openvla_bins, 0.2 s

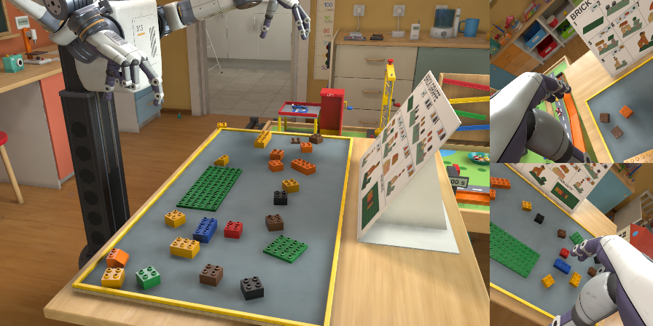R -233 -137 930, 1 91 40, 97 9 -23, 96, tips 15 -11 123, 23 104 125, 6 105 125, -10 40 68, -22 39 61. L 109 -362 1263, 1 91 40, -97 -9 24, 96, tips 15 12 123, 21 -106 124, 4 -106 125, -13 -107 122, -28 -104 102. Camera 517, -1 -91 -40

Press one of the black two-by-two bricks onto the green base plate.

138 133 131 128 104 117 202 128 135 129 128 121 128 128 122 128 128 128 128 128 128 128 128 128 128 128 128 128 255 128 128 128 128 128 128 128 128 128 128 128 128 128 128 128
